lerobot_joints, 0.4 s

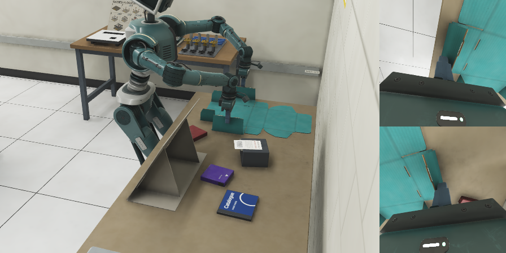R joints 90 46 -105 96 -91 74 -129, 481 -225 870, 0 3 -100, -2 -100 -3, 0. L joints 92 42 -109 92 92 -72 48, 492 213 869, -1 -3 -100, -2 -100 3, 0. Torso joints 387. Base. Camera 740 -1987 1757, -22 86 -46, 97 25 1
{"right_j1.pos": 89.7, "right_j2.pos": 46.0, "right_j3.pos": -104.9, "right_j4.pos": 95.6, "right_j5.pos": -90.7, "right_j6.pos": 73.9, "right_j7.pos": -129.1, "right_grip.pos": 0, "left_j1.pos": 92.3, "left_j2.pos": 42.3, "left_j3.pos": -108.8, "left_j4.pos": 92.2, "left_j5.pos": 92.5, "left_j6.pos": -71.7, "left_j7.pos": 47.7, "left_grip.pos": 0, "t1.pos": 386.8, "forward.pos": 0.0, "left.pos": 0.0, "turn_left.pos": 0.0}

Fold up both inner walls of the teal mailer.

{"right_j1.pos": 83.6, "right_j2.pos": 47.9, "right_j3.pos": -106.4, "right_j4.pos": 92.6, "right_j5.pos": -92.3, "right_j6.pos": 65.6, "right_j7.pos": -133.5, "right_grip.pos": 0, "left_j1.pos": 85.1, "left_j2.pos": 44.5, "left_j3.pos": -108.9, "left_j4.pos": 89.2, "left_j5.pos": 90.6, "left_j6.pos": -64.3, "left_j7.pos": 43.2, "left_grip.pos": 0, "t1.pos": 386.9, "forward.pos": -0.1, "left.pos": 0.0, "turn_left.pos": 0.0}
